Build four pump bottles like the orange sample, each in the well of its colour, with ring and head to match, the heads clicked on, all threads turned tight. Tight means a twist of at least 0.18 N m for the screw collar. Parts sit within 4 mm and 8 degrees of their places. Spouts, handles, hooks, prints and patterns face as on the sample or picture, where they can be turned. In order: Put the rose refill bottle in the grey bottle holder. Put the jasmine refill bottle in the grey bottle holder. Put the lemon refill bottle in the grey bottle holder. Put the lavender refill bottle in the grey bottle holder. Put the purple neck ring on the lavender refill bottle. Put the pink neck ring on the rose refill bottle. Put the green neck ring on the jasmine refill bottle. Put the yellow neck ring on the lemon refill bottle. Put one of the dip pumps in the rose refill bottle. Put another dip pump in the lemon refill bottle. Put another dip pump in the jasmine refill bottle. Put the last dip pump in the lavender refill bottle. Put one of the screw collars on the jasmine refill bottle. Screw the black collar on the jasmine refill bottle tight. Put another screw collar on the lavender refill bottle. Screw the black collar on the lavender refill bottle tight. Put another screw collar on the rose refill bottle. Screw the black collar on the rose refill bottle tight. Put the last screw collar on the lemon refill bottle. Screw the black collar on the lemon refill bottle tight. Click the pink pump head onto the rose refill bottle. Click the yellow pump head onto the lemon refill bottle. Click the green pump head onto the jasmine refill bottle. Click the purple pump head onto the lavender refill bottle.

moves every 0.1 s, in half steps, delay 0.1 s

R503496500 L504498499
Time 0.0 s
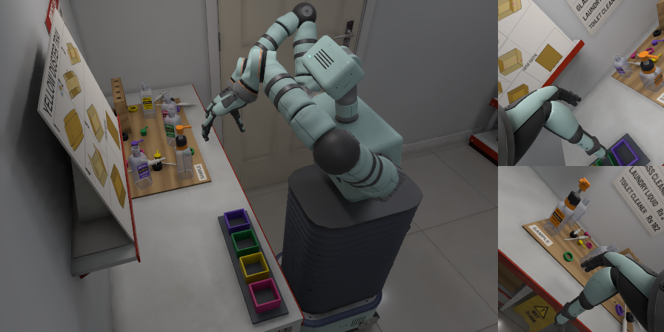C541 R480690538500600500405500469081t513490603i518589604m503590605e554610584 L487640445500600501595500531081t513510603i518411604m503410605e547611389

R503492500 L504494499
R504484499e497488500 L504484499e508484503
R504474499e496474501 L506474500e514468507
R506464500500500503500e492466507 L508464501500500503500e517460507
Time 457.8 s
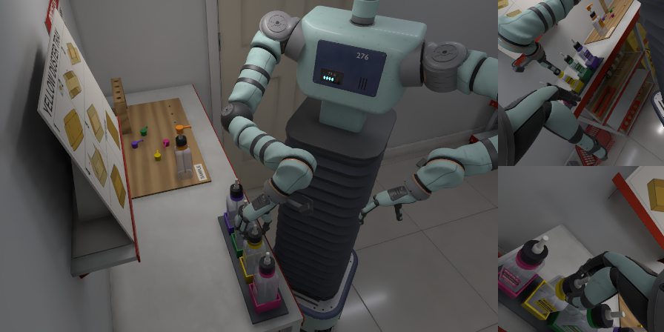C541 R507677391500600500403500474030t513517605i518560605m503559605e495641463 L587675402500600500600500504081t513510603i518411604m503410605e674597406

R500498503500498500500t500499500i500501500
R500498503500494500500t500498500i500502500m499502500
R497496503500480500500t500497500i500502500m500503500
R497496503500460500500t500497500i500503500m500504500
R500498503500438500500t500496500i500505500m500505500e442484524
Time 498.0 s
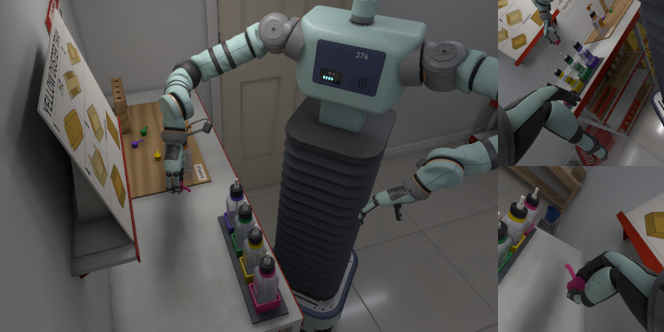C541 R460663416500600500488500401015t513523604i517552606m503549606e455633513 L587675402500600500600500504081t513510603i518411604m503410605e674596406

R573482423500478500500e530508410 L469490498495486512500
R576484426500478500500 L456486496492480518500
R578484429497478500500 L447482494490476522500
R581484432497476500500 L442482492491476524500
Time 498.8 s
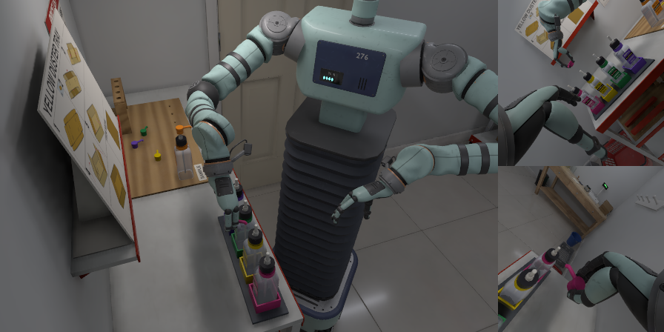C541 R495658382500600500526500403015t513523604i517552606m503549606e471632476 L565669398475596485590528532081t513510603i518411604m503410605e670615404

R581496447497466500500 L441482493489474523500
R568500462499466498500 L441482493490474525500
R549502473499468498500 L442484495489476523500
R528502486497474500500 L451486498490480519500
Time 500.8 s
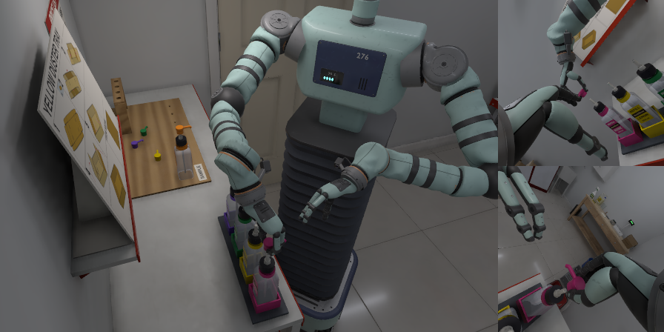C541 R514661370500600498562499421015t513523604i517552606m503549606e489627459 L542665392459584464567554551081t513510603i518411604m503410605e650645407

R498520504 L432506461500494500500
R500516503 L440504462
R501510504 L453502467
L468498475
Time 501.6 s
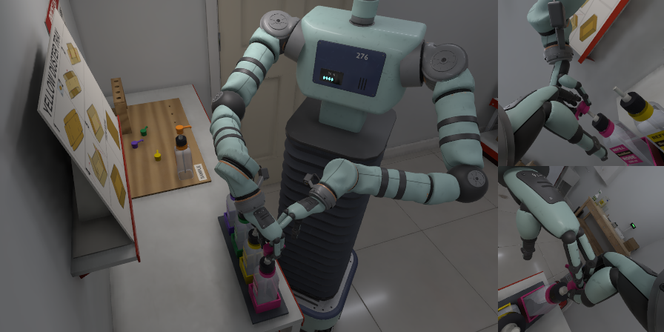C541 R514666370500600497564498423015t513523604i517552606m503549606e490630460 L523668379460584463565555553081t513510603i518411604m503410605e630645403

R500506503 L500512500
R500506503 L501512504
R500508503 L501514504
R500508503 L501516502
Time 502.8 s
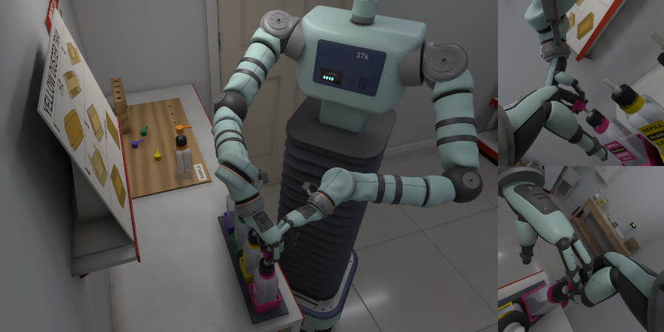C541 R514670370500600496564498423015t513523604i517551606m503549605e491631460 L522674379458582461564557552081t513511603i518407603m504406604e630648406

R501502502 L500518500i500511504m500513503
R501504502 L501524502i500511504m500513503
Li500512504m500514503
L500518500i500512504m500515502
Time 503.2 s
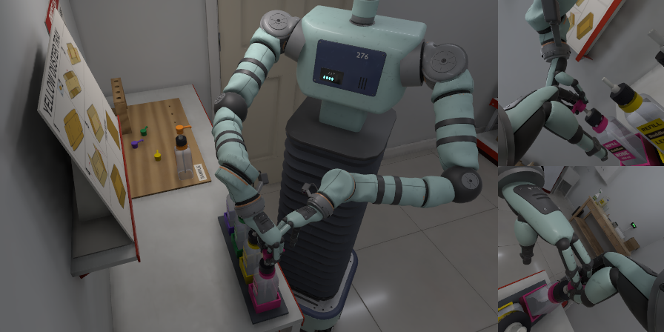C541 R514670370500600496564498423015t513523604i517552606m503549606e491632460 L523674379458582461563558552081t513511603i518408603m503406604e630649406

Li500513504m501516502
Lm501517502
Rt500508498i500493498m500497499 L500516500i500514504m501517502
R500492500t500503499i500498499m500499499 L499502498m501518502
R500488500t500499500i500501500m500501500 L499488498i500514504e492480485
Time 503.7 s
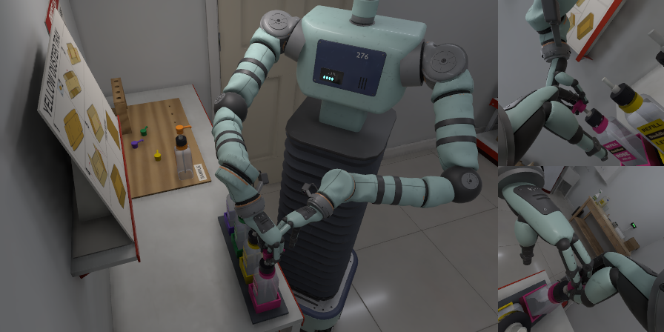C541 R515670371500600497564498423015t513523604i517552606m503549606e491632460 L522674379458582461563558552081t513511603i518409604m503408604e630649406

R498486501t500499500i500502500m500502500 L500476500i500513504m500516502e494476484
R498486501t499499500i500502500m500502500 L504470505i500509502e499480487
Rt499498500i500502500m500503500 L517472517i500504501m500506501e512488492
Rt500495500i499506500m500507500 L531478529i500495499m500499500e526498499
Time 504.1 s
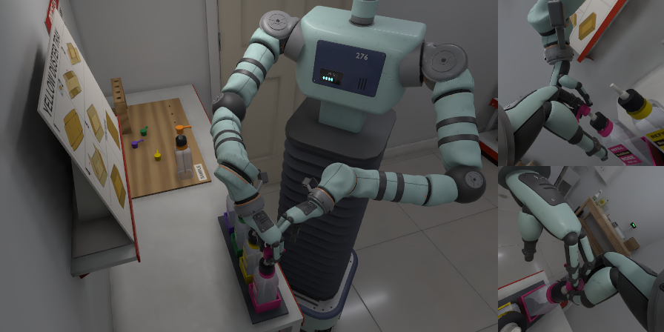C541 R514669370500600497564498423020t513521604i518554606m503551605e491631460 L523669379459583462564555553074t513510603i518423608m504424607e630646404

Rt500494500i500507499m500510500 L547480539i500488497m500489499e539504505
Rt500497500m500508500 L558482548i500489497m500487499e549506510
Rt499500500i500502500 L562486550i500493498m500489499e552506513
Rt500502500 L561488545e553506515
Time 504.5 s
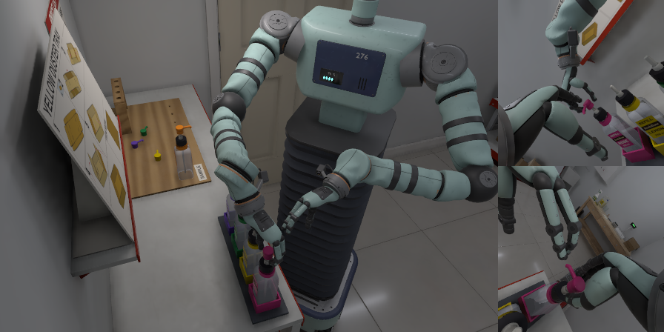C541 R514669370500600497564498423032t513516604i517561605m503560605e491631460 L534665388460584463565555553081t513510603i518413605m504414606e639646405

L551492537m500498499e544504514
L539494530e535502512
L520494517e517500507
Le503498500
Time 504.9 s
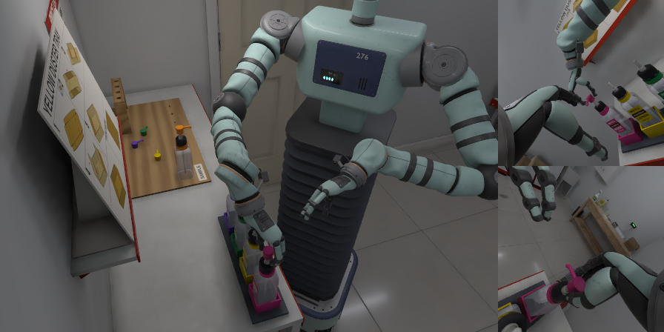C541 R514669370500600497564498423031t513518604i517561606m503561606e491631460 L544664395460584463565555553081t513510603i518411604m504411605e649648408

L500498503
hold
R500494503t500498500i501502500m500502500
R500476506500498500500t500492500i501508500m500508500
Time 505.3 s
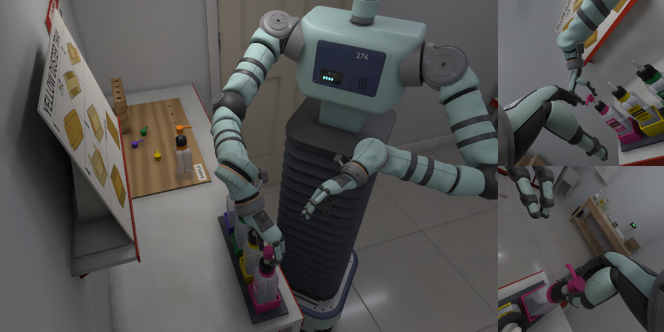C541 R514669370500600497564498423030t513518604i517561606m503561606e491631460 L544664395460584463565555553081t513510603i518411604m504411605e650647408

R496456511500494500500t500487500i500513499m500512499
R486446526500492500500
R475444541500490500500m501506500
R459448560500488500500i500502500
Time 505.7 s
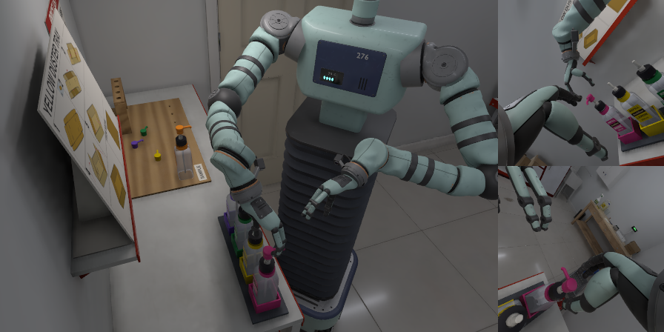C541 R512660374499600497567498426053t513507604i518572605m503572605e487629461 L544664395460584463565555553081t513510603i518411604m504411605e650647408

R448456577502488499500
R443466584502488499500
R442472588502490499500
R442478588503490500500
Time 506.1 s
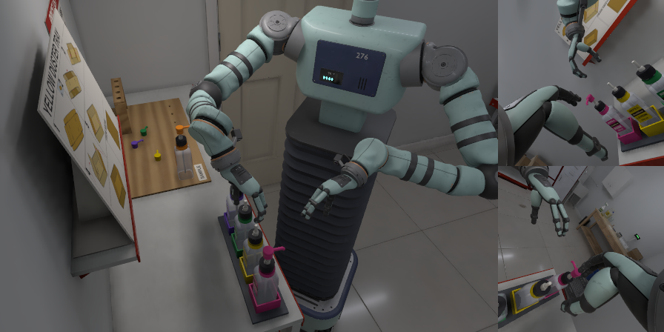C541 R501651390500600496573498432056t513505604i518573605m504573605e474629472 L544664395460584463565555553081t513510603i518411604m504411605e650647408

R442482588503490500500
R442486588502492499500
R442488588502492499500
R442492588503492500500
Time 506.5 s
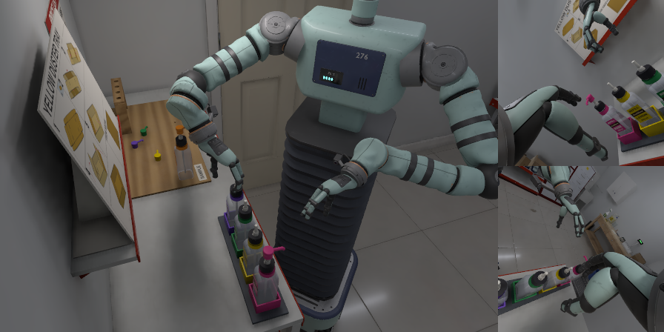C541 R488648409500600496578498437056t513505604i518573605m504573605e462630489 L544664395460584463565555553081t513510603i518411604m504411605e650647408

R442494588503492500500e471498576
R443496590502494499500
R443500590502494499500
R442502588503492500500
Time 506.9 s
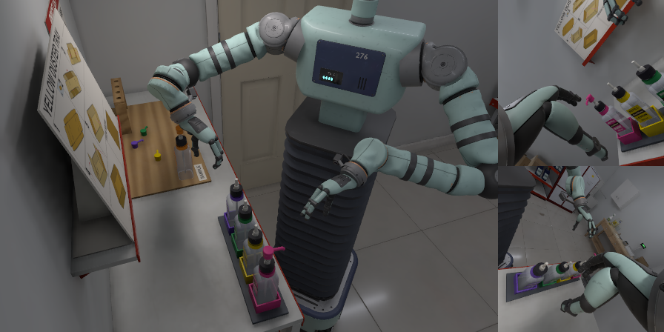C541 R475647429500600497581498441056t513505604i518573605m504573605e455629507 L544664395460584463565555553081t513510603i518411604m504411605e650647408

R442502588503492500500
R443504587503494500500
R443508587503494500500e499490575
R442512588503492500500
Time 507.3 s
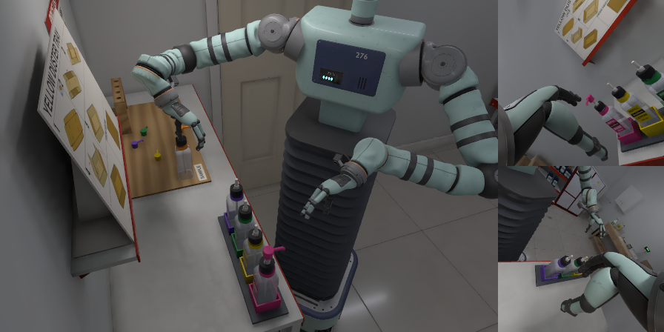C541 R462648448500600497584498445056t513505604i518573605m504573605e452626526 L544664395460584463565555553081t513510603i518411604m504411605e650647408

R443514587502492499500
R445516586500494500500
R445518586501494502500
R445520586503492500500
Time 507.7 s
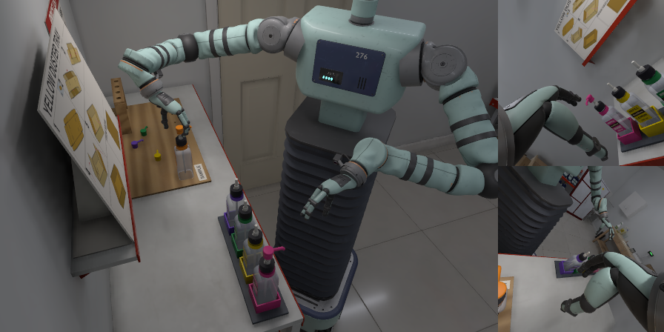C541 R450652467501600497587498450056t513505604i518573605m504573605e453623542 L544664395460584463565555553081t513510603i518411604m504411605e650647408

R445524586503492500500e513492545 L503498500
R446530584501492502500e513502536
R446534584501492502500
R448540580501492502500
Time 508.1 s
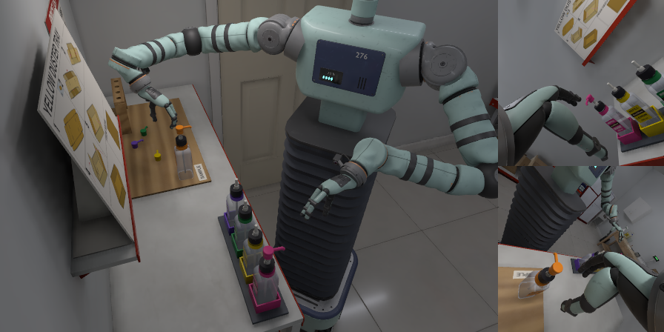C541 R437659486501600498589498455056t513505604i518573605m504573605e456622552 L544664395460584463565555553081t513510603i518411604m504411605e650647408

R449548579503492503500
R454556575504490502500
R459562568503490500500
R465574557501490502500
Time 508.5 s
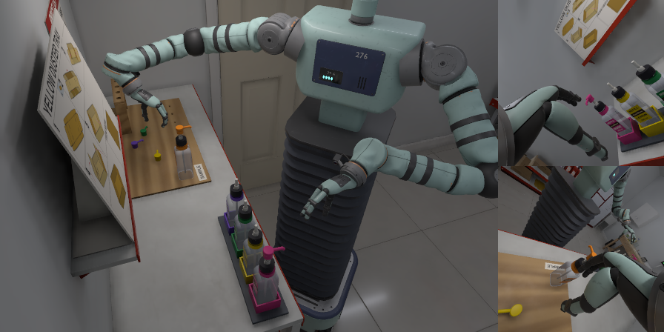C541 R426670502501600499592499462056t513505604i518573605m504573605e458624555 L544664395460584463565555553081t513510603i518411604m504411605e650647408

R473584545501490502500
R485590529501492502500
R493590514503492503500
R500576506
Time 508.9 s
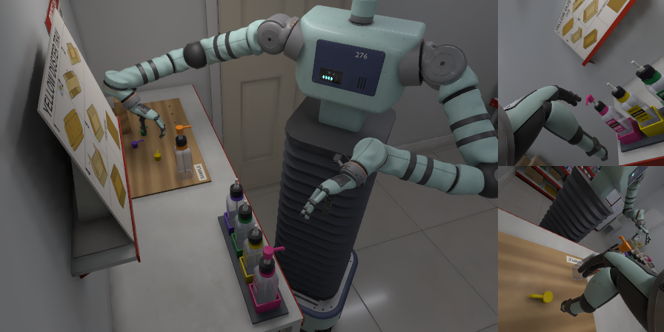C541 R421690511501600499595498468056t513505604i518573605m504573605e459633550 L544664395460584463565555553081t513510603i518411604m504411605e650647408

R503554503
R504526502
hold
hold
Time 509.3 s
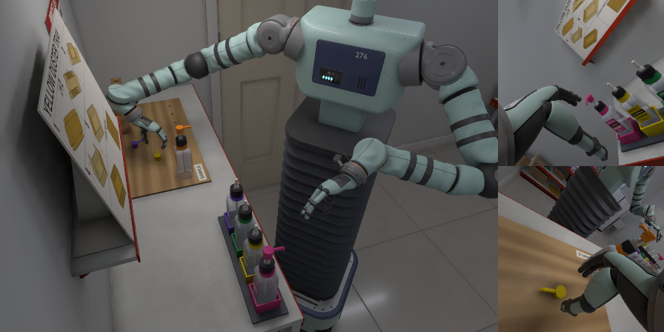C541 R420700511500600500595499470056t513505604i518573605m504573605e461640544 L544664395460584463565555553081t513510603i518411604m504411605e650647408

hold
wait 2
R504496499
R504496499
hold
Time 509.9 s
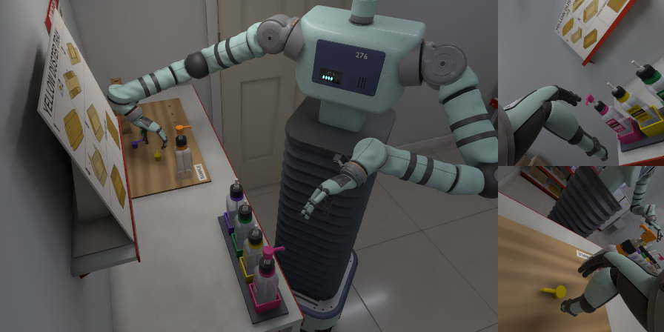C541 R421700511500600500595500469056t513505604i518573605m504573605e461640544 L544664395460584463565555553081t513510603i518411604m504411605e650647408

hold
R503516500t500506500i500495500m500495500
R503536500
R502546499i500495500m500495500
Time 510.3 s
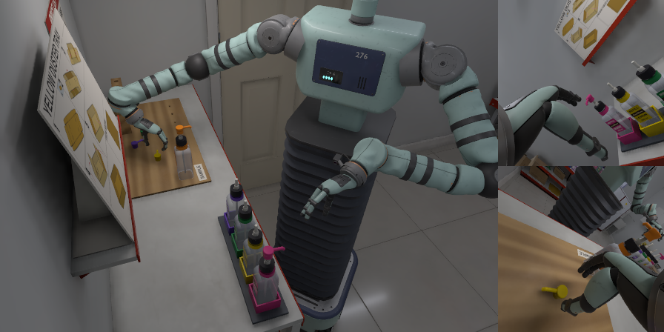C541 R421703511500600500595500469052t513507604i518571605m504571605e461641543 L544664395460584463565555553081t513510603i518411604m504411605e650647408

R503550497t500505500i500495500m500495500
R503542497t500504500i500495500m500495500
R503530500t500504500i500495500m500495500
R503514503t500504500i500495500m500495500
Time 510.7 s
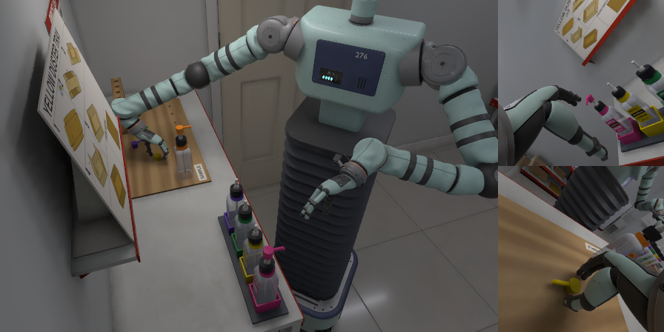C541 R421714510501600500595499469040t513513604i518565605m504565605e461645535 L544664395460584463565555553081t513510603i518411604m504411605e650647408

Rt500504500i500495500m499495500
Rt500504500i500495500m499495500
R503496500t500504500i500495500m500494500
Rt500504500i500495500m500494500
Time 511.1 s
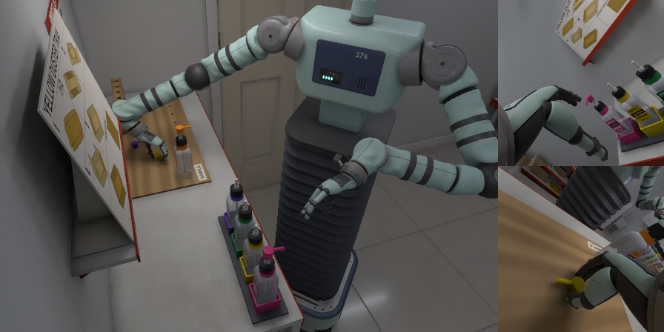C541 R421715511500600500595500469030t513517604i517559605m503559605e462645534 L544664395460584463565555553081t513510603i518411604m504411605e650647408

Rt500504500i500495500m500494500
Rt500504500i500495500m500494500
Rt500504500i500495500m500494500
Rt500505500i500495500m500494500
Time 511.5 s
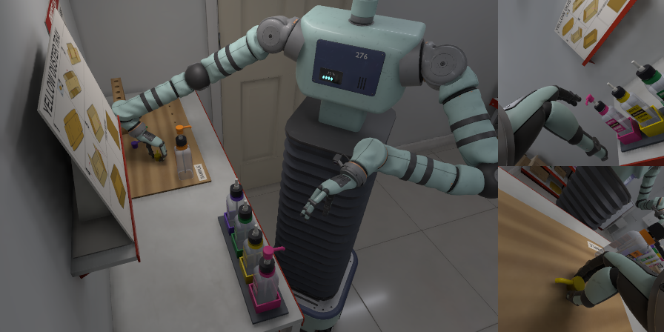C541 R421715510500600500595500469020t513521605i517554605m503552606e462645534 L544664395460584463565555553081t513510603i518411604m504411605e650647408

Rt499500500i500499500m500494500
Rt500502499i500498499m500499499
Rt500506499i500496499m500499499
Rt501511497i500494498m500499498
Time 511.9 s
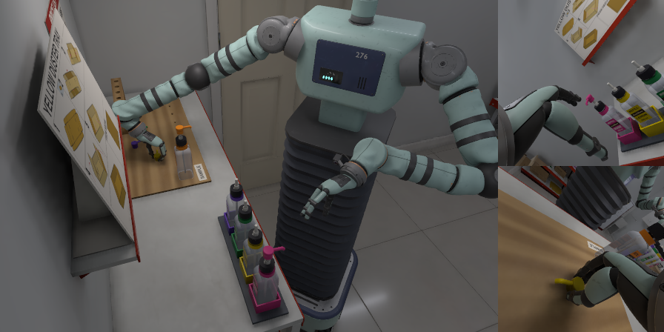C541 R421715511500600500595500469018t513520605i518552605m503549606e462645534 L544664395460584463565555553081t513510603i518411604m504411605e650647408

Rt501510498m500498499
Ri500494498m500497499
hold
R503494500i499493498
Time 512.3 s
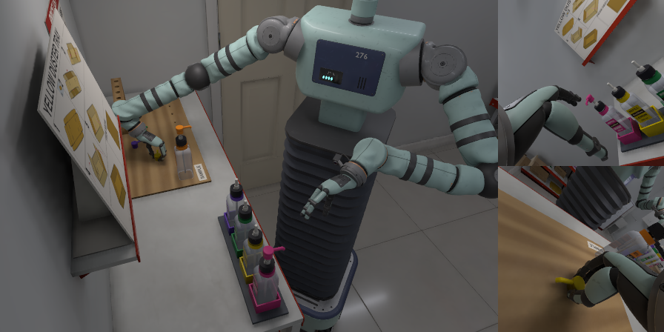C541 R421715511500600500595500469015t513523604i518552605m503549605e462645534 L544664395460584463565555553081t513510603i518411604m504411605e650647408

R503480500500502500500t500509498m501497499
R503466497498506501500
R506460489498516501500e508502536
R513456475500524500500t501511498i500492498
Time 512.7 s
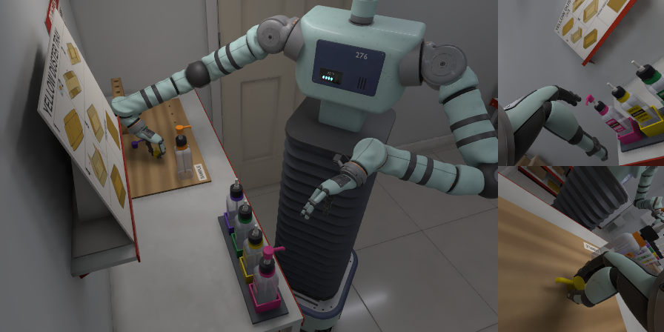C541 R421711510499600499594500466015t513523604i517552605m504549605e462645537 L544664395460584463565555553081t513510603i518411604m504411605e650647408

R522450452500530500500t501512497m500496498
R527446431499532498500
R532446419499530498500
R535448416499528498500
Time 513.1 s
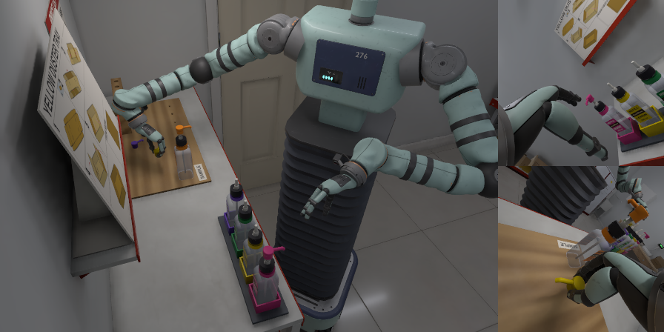C541 R425700498499600500584501446015t513523604i518552606m504549605e464645545 L544664395460584463565555553081t513510603i518411604m504411605e650647408

R538452413499526498500
R541456413497524500500
R546456412497524500500
R547458414499522498500
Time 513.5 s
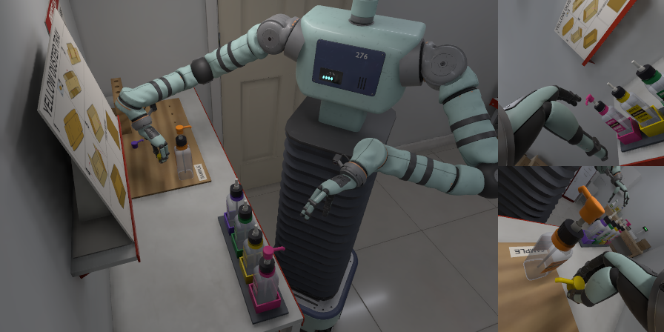C541 R433690478499600500572500431015t513523604i518552606m504549605e464645545 L544664395460584463565555553081t513510603i518411604m504411605e650647408

R548460413499520498500e499512469
R551460413497520500500
R554462416498520501500
R554462419498520501500
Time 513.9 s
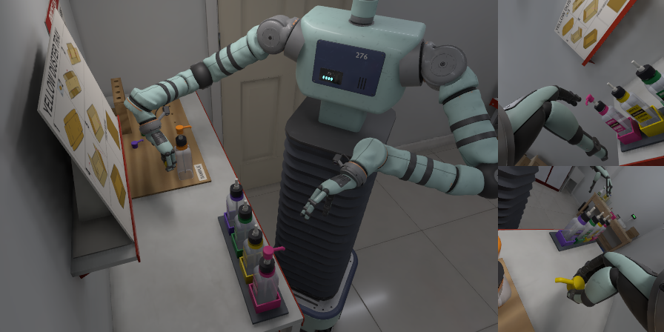C541 R444682459500600500560500420015t513523604i518552606m504549605e463647539 L544664395460584463565555553081t513510603i518411604m504411605e650647408

R556464419497520500500
R559464419499520498500e501508446
R561466420500520500500 L503498497500508500500
R565466422498518501500 L503498492500518500500
